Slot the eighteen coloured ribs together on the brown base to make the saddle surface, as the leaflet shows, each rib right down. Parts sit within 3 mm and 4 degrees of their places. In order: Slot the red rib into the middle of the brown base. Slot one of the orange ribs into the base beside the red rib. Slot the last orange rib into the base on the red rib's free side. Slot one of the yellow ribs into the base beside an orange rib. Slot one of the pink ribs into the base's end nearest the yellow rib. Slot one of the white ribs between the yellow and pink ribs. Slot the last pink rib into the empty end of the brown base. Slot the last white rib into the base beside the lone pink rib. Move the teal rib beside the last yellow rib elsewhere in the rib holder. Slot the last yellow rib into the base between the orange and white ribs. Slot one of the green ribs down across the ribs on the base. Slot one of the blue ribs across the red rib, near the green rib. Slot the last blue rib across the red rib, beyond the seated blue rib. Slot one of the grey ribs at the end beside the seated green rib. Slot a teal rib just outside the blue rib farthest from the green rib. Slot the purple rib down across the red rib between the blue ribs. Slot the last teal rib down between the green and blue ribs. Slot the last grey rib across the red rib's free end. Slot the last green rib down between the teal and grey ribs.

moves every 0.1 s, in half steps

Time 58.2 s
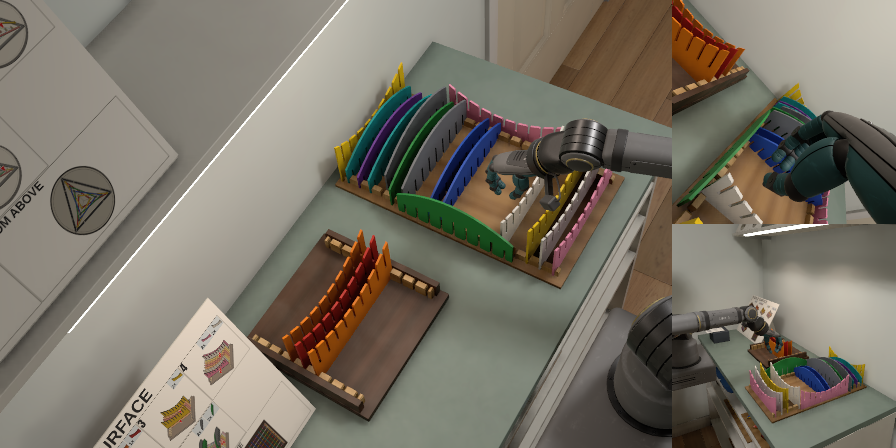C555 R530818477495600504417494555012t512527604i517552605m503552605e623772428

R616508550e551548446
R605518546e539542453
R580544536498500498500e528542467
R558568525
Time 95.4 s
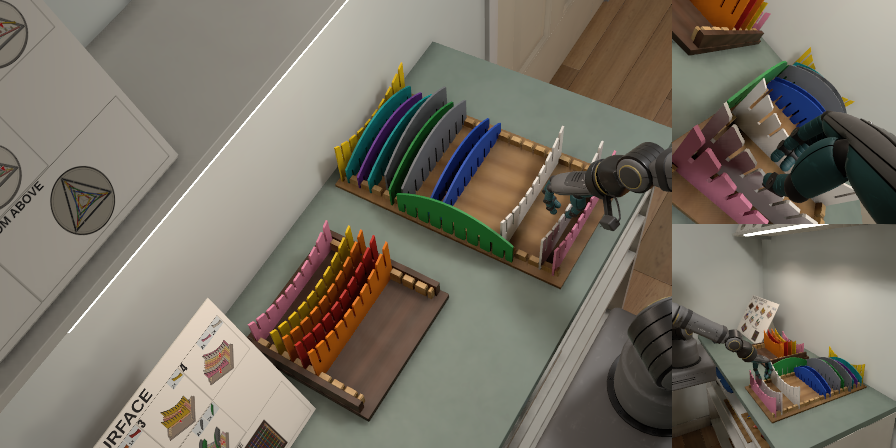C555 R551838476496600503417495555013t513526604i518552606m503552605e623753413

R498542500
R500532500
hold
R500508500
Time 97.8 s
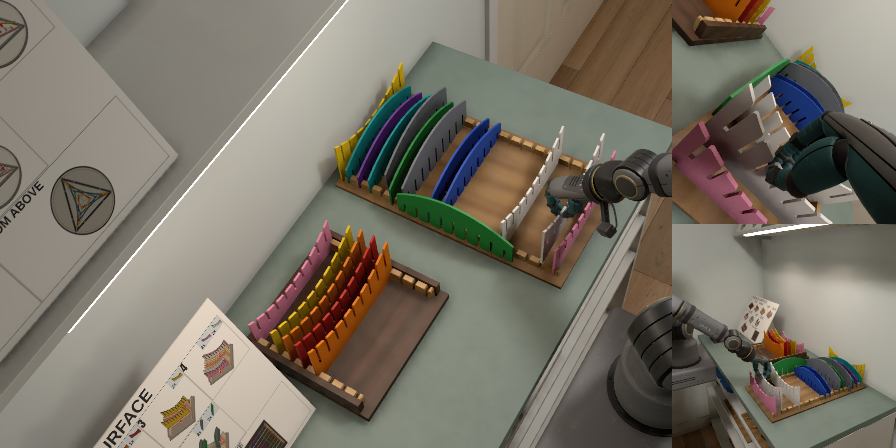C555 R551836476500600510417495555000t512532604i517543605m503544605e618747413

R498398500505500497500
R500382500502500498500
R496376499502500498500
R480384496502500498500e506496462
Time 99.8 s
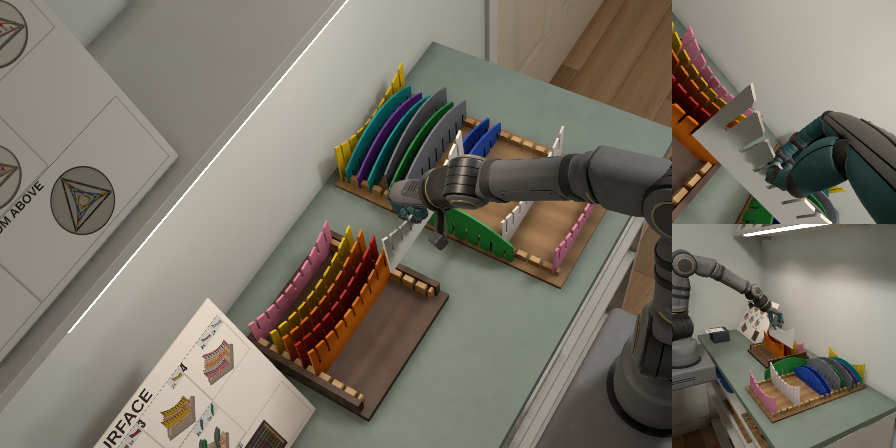C555 R485805457502599512417495556000t512532604i517543605m503544605e571726404

R403504474
R386504469
R373504464
R369502463
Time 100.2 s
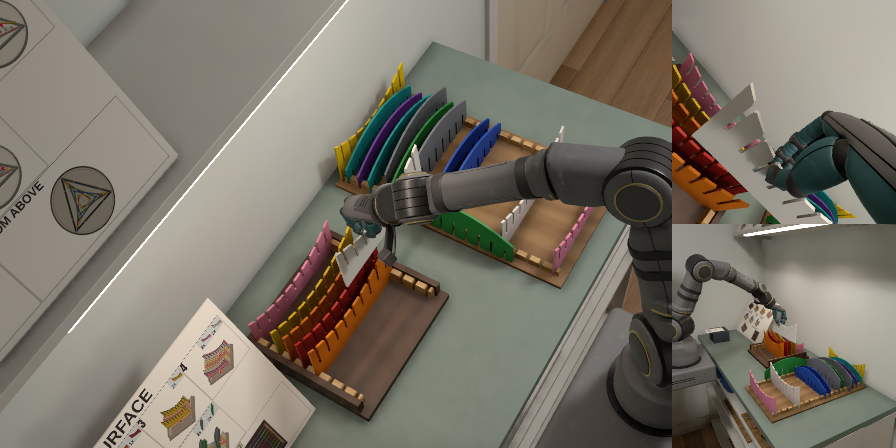C555 R465806452503599512417495556000t512532604i517543605m503544605e561731415

R369502463
R371502463
R385502466e409562521
R400502470e420560511
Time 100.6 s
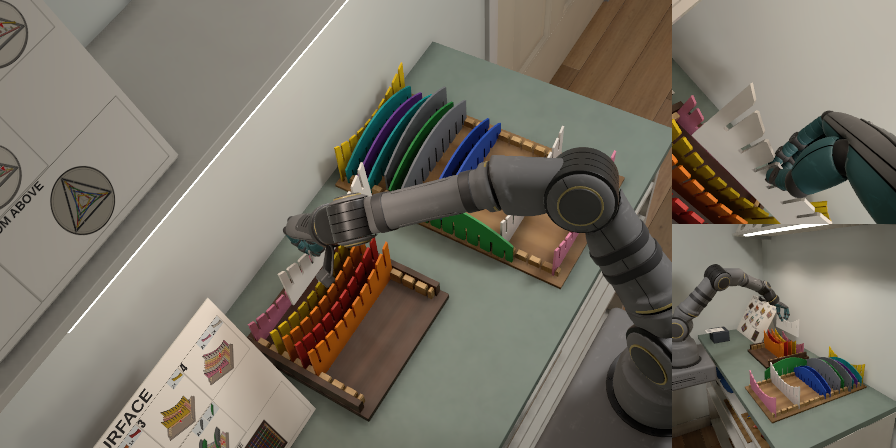C555 R444806446503599512417496556000t512532604i517543605m503544605e544741420

R419504476500500502500
R433508481
R450516487
R465522490
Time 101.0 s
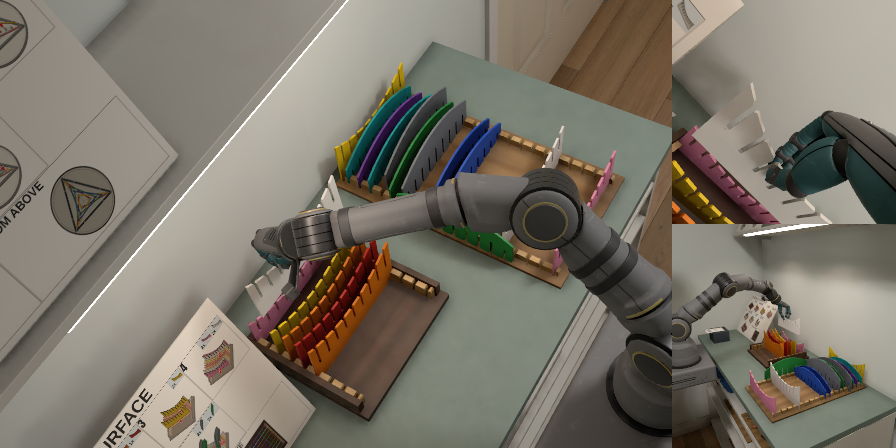C555 R432809442503599512417496556000t512532604i517543605m503544605e533750420

R482518496
Rt500511496
hold
hold
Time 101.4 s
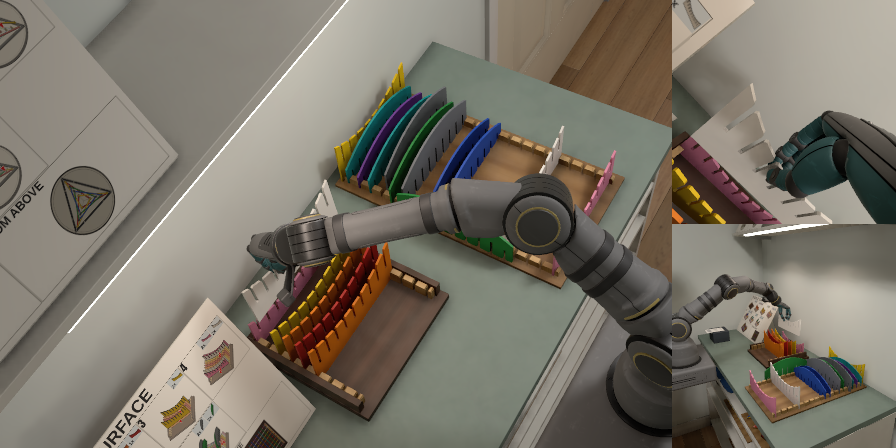C555 R431810442502599512417495556000t512532604i517543605m503544605e531752420

hold
hold
R502498500
R504498501
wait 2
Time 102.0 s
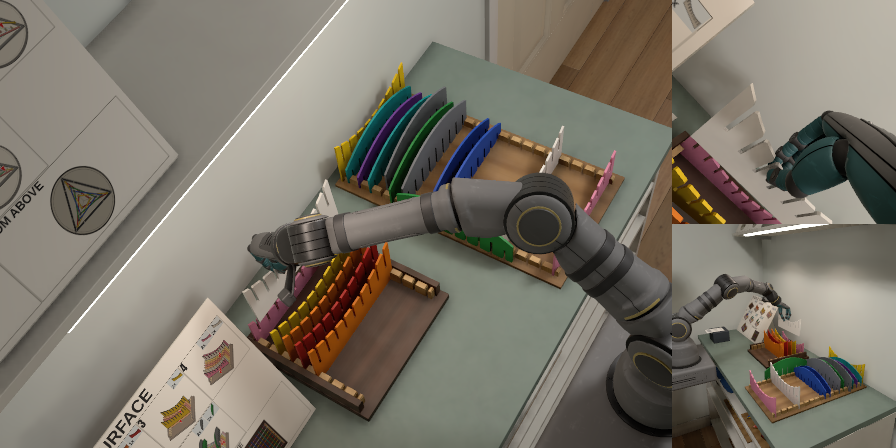C555 R431810442502599512417495556000t512532604i517543605m503544605e531752420

hold
R500514500503500503500
R498532500507500504500
R498550498507502506500
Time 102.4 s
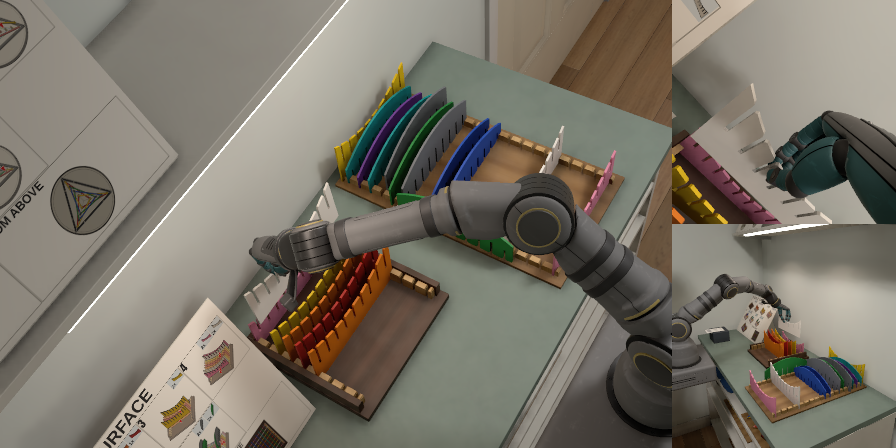C555 R431814442501599514417492556000t512532604i517543605m503544605e531752420

R498560498507502506500
R500572500
R502578500
R502572500t501511496m501496497
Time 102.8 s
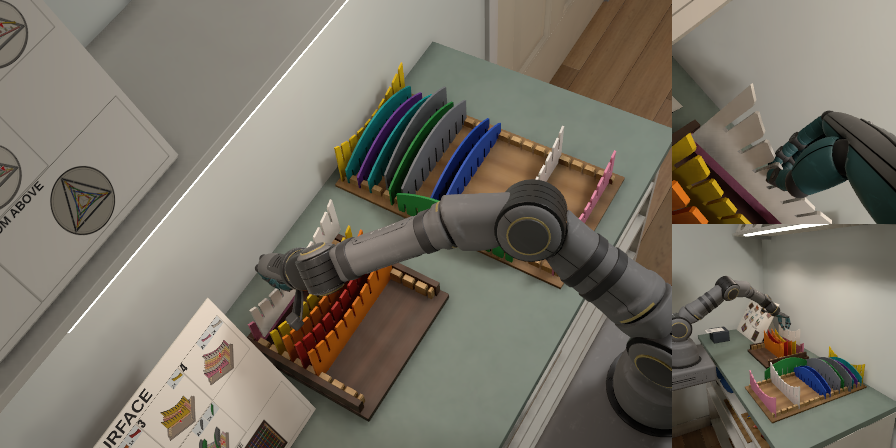C555 R431826442499599517418489556000t512532604i517543605m503544605e528754419

R502558500i500493498e486524507
R502534500
R502516502
hold
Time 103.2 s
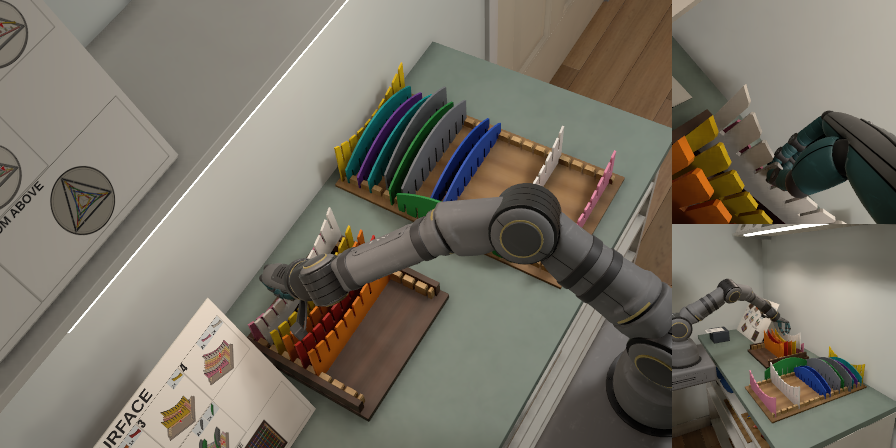C555 R431833442499599517418489556000t512532604i517543606m504545605e527757420

hold
hold
R502496502497502505500
R502496502493506511500
hold
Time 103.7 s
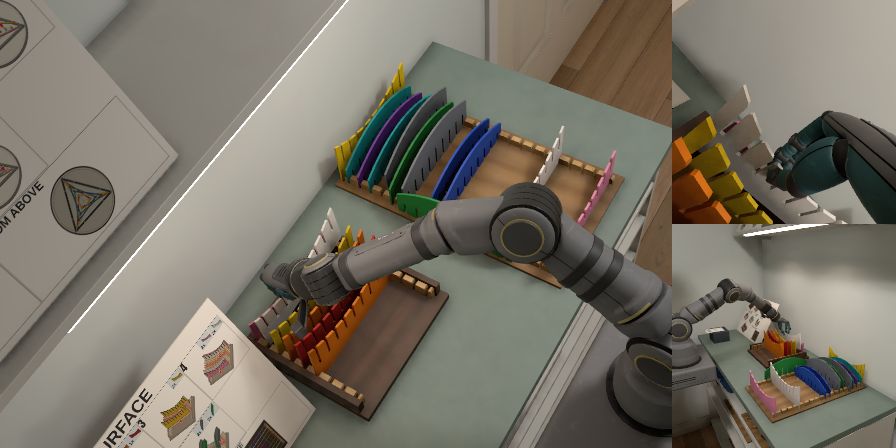C555 R431832442496599515419488558000t512532604i517543606m504545605e527757420

R502498500497504505500
hold
hold
Rt502511496
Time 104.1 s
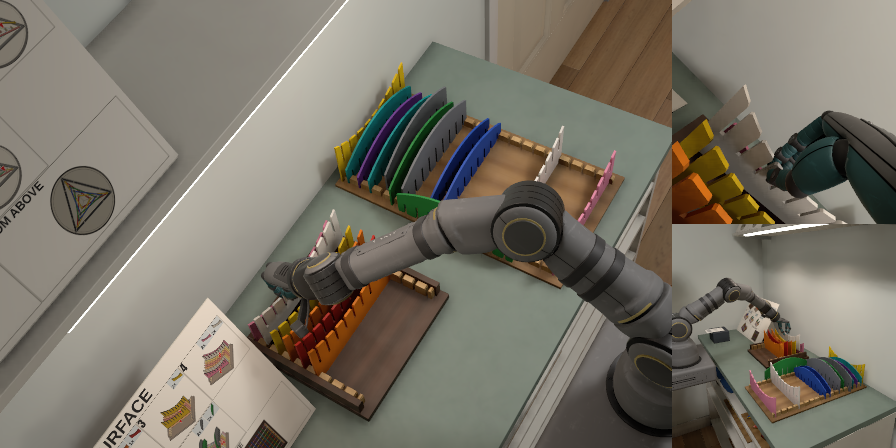C555 R431832442494599514420487559000t512532604i517543606m504545605e527756420

hold
R500504500
R500508500
R502510500
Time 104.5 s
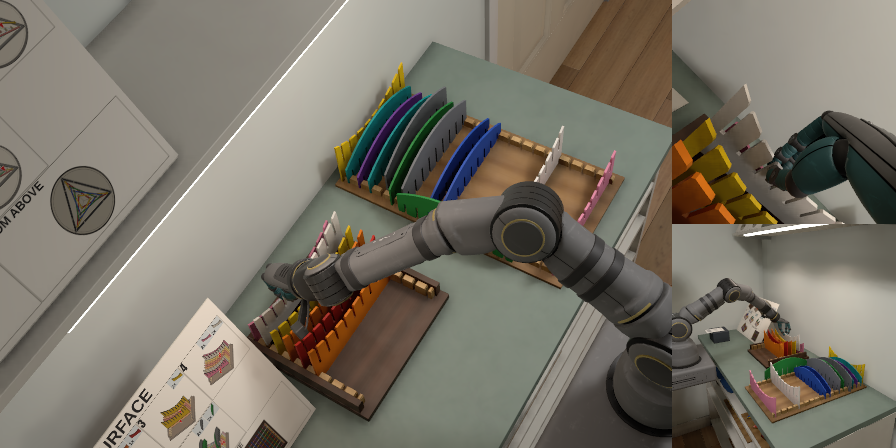C555 R431833442494599514420487559000t512532604i517543606m504544605e527757420

R502510502
R502510500
R500508500
R498506498
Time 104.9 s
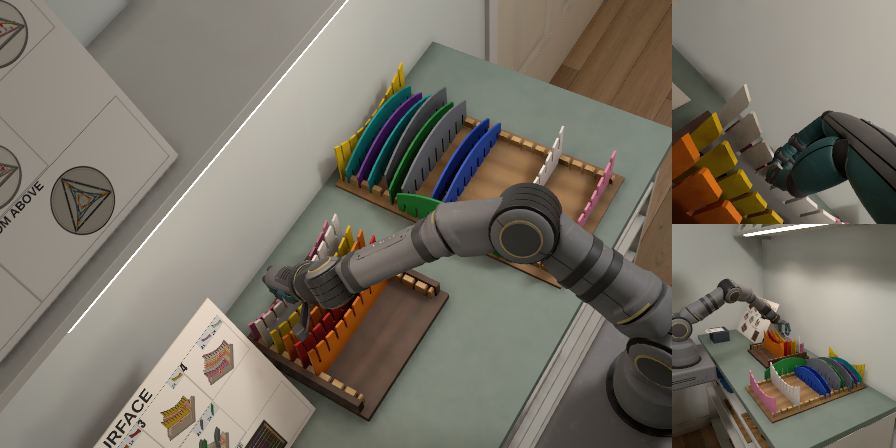C555 R431835442494599514420487559000t512532604i517543606m504544605e527757420

R497502497
R498502498500500502500
R502502500497500503500
R501504504495500503500
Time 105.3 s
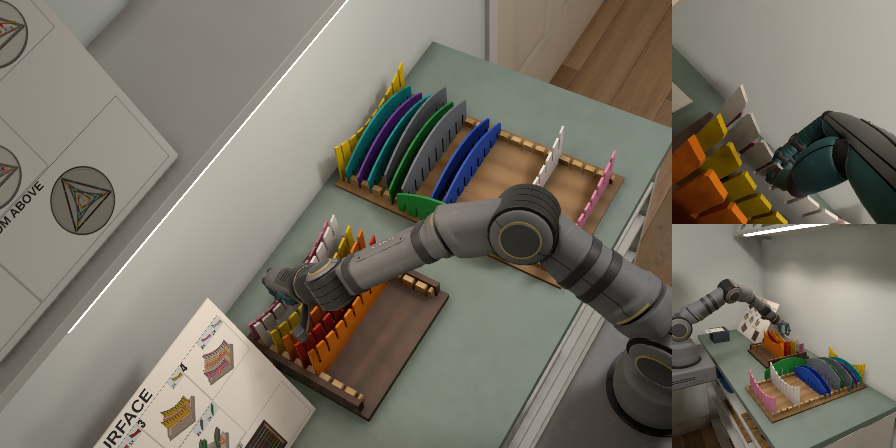C555 R430836441493599513421487559000t512532604i517543606m504544605e526758420

R501504504495500503500
R502504502
R504502501
R504502501
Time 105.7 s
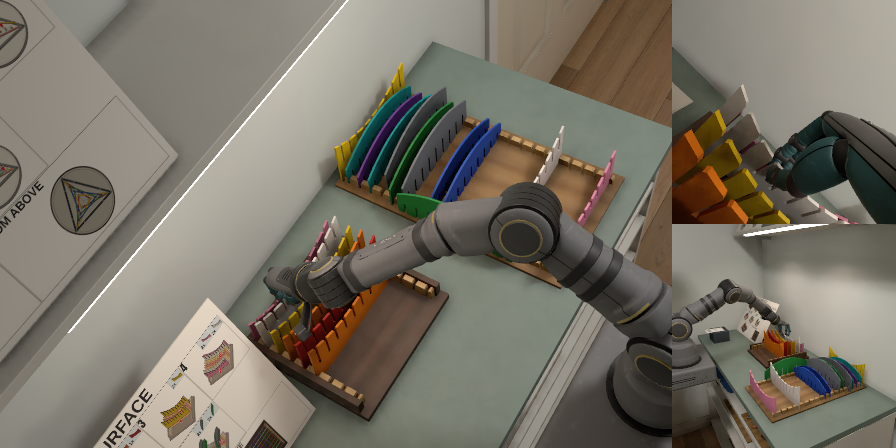C555 R431836442492599511421487559000t512532604i517543606m504544605e527758420

R502502502
hold
R502500502t503511496i500493497m500496499
hold
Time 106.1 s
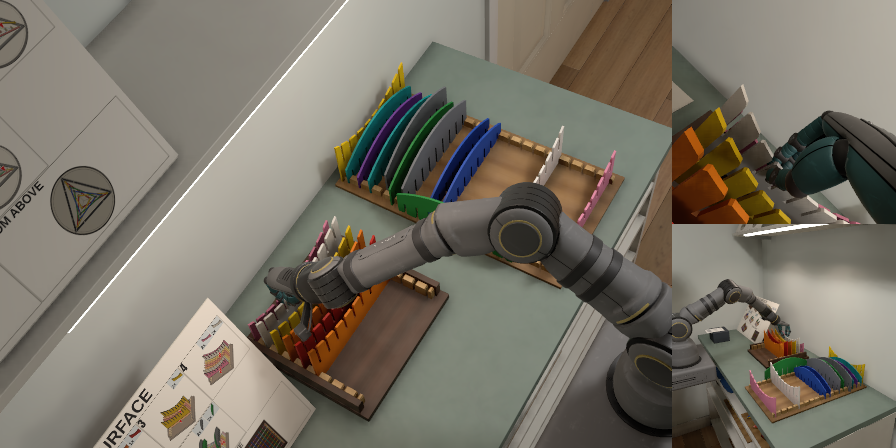C555 R431837442492599511421487559000t513532604i518543606m504545605e527758420

hold
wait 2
R500502500
R500504500
R500508500
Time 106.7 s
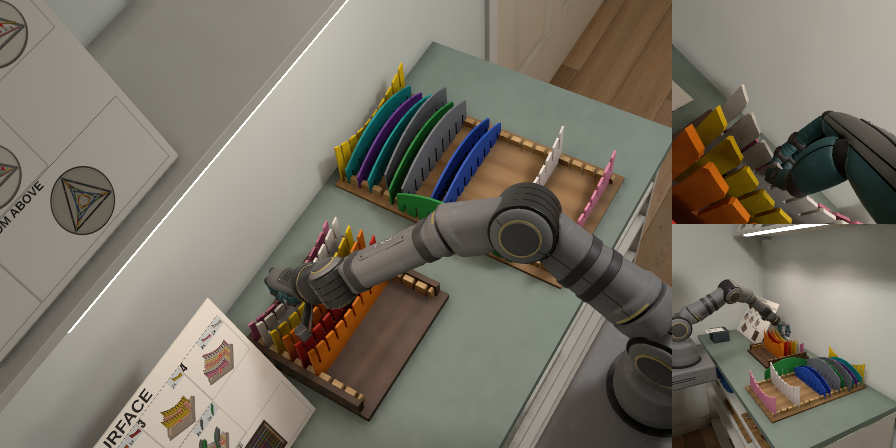C555 R431837442492599511421487560000t513532604i518543605m504544605e527758420

R500508500
R500510502495500495500
R500510502492500490500
R498512502489500485500
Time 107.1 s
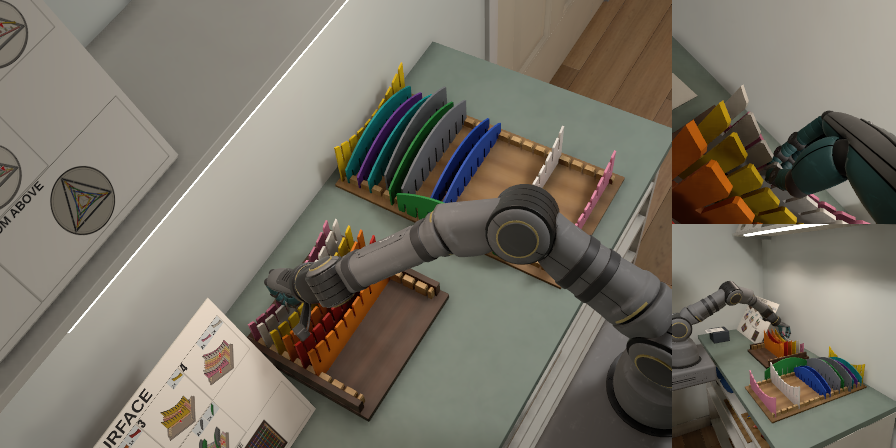C555 R431839442496600509420491560000t513532604i518543605m504544605e526760421

R498512502489498485500t502509497i499495498m500497498
R498510502t501503499i500498499m500499499
R498504502t500499500i500501500m500501500
R498500502t500499500i500501500m500501500
